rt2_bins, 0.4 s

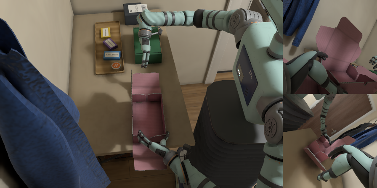R 442 -254 982, 15 34 -93, -2 94 34, 57, tips 13 3 106, 18 72 105, 3 74 105. L 408 88 922, 10 -97 -23, -98 -5 -20, 81, tips 16 20 98, 18 -99 99, 4 -98 100. Base. Camera 457 596 1881, 0 -59 -80, -100 1 -1

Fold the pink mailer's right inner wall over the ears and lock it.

0 132 114 97 144 125 135 110 128 134 128 128 124 128 128 125 128 128 128 128 128 128 128 0 128 128 128 128 128 128 128 128 128 128 128 128
